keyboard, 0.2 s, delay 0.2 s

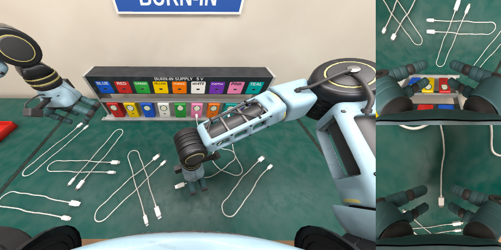R 18 476 152, 6 100 1, 31 0 -95, 33, tips 19 -24 109, 19 25 109, -19 25 110, -19 -25 110. L -344 310 277, 0 100 0, -100 0 0, 33, tips 19 25 110, 19 -25 110, -19 -25 110, -19 25 110. Base. Head 0 50. Camera 522, 0 77 64, 100 0 0

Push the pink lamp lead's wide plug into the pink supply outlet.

R> x1
